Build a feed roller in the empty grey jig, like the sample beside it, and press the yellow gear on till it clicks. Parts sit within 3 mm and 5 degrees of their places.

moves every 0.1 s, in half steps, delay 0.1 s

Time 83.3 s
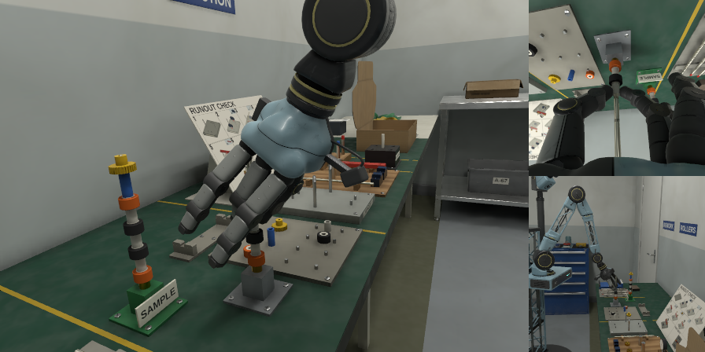C516 R490543361458587527438494422009t500482675i530594677m500514678r470595677e549373322

R500504500m500500499
Rt500499500m500501500
R506492496498502499500t500499500
R514480489495504496500t500498500m500501500
R521470488490506489500t500494500i500503498m500506500r500504498
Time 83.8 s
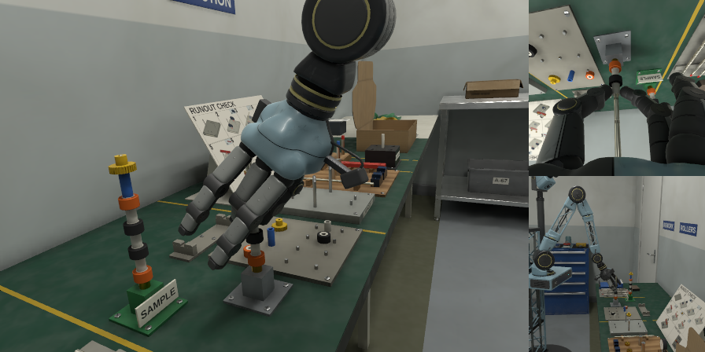C516 R490542361458587527437494423013t500479676i530595676m500515678r470595677e551371321

R528470491485510484500t500491500i500516491m500511500r500517491
R543480498484510482500t500488500i500520488m500513500r500520488
R565492501484508482500t500487500m500513500r500520487
R580502504483508484500t500487500i500514489m500512500r500513490
R594506506480510482500t500492500i500511492r500510492e545488536
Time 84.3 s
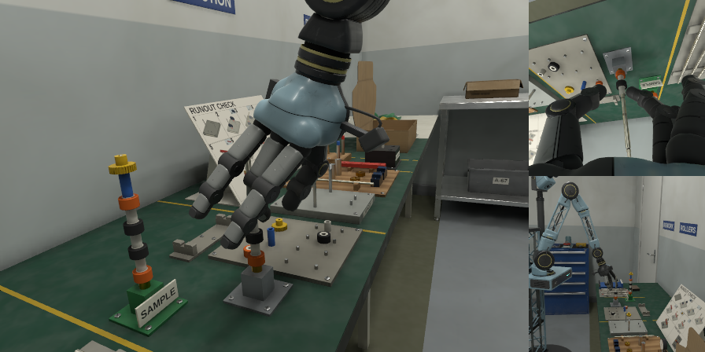C516 R500537359471594519432494427037t500468676i530613666m500528678r470614666e561367321

R604508504479510479500t500497500m500505500e539490531
R605512511477510478500i500504497r500504497e527496532
R601520529478510477500i500501499e508504541
R572530550481510480500
R539538573485510484500r500501499
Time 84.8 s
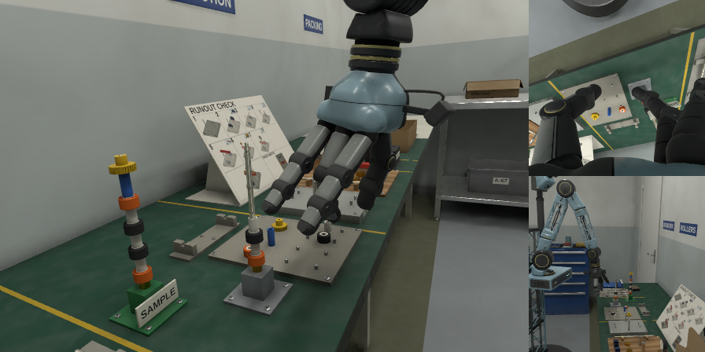C516 R526540362488599503424493435053t500461676i530624658m500537678r470624658e570365331

R504544592492510490500
R476548606496508494500
R459550609499506497500
R455548607500506500500
R461538590502506501500e456548557
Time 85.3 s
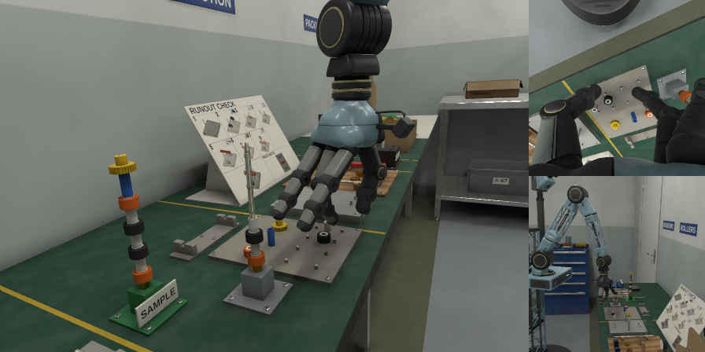C516 R525553387497600496419495441053t500461676i530624657m500537678r470623658e555379356

R471528564e466534535
R483516536502502501500
R495506515502502501500
hold
R499498497
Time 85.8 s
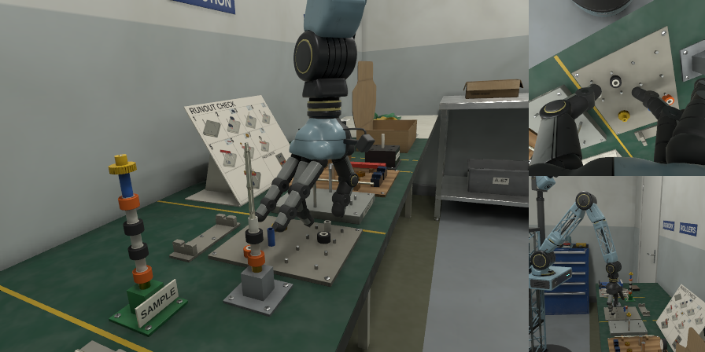C516 R520558399496600496417495444053t500461676i530624657m500537678r470623658e551384361

hold
hold
hold
R500512500t500502500m500498500
R500526500t500505500m500495500
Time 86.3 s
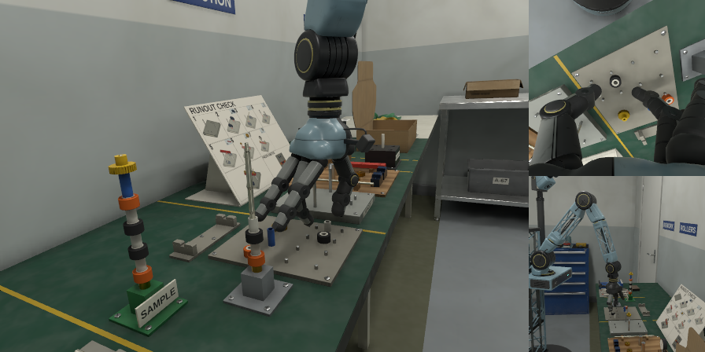C516 R519558399496600497417495444052t500461676i530624657m500537678r470623658e550384362

R500538500t500505500
R500540500t500505500m500495500
R500536500t500505500m500495500
R500528500t500505500m500495500
R500514500t500505500m500495500
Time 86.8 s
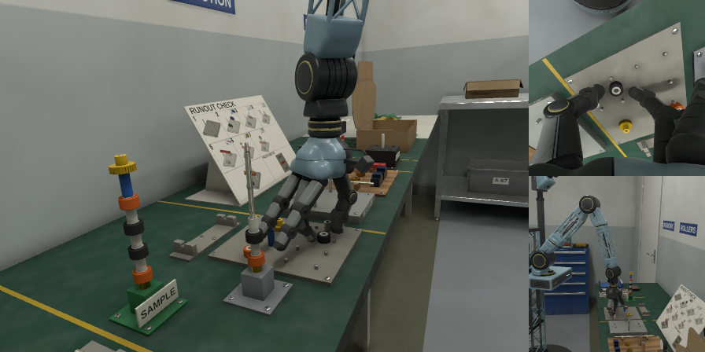C516 R519567399496600496417495444039t500467676i530624657m500530678r470623658e547389367

Rt500505500m500495500
Rt500505500m500495500
Rt500505500m500495500
Rt500505500m500495500
Rt500505500m500495500
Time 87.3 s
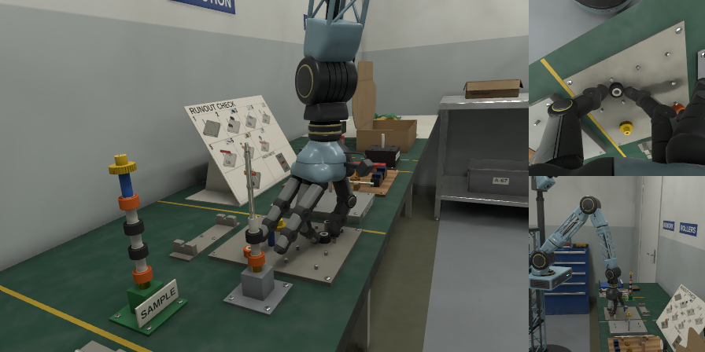C516 R520568399497600497417495444026t500473676i530624657m500522678r470623658e546390368

Rt500505500m500495500
Rt500502499m500496498r500501499
Rt500505498i500495504m500492497r500498501
Rt500507497i500493506m500489495r500494505
R498498499i500492506r500491507
R498480499t500507498i500492506m500489496r500493505
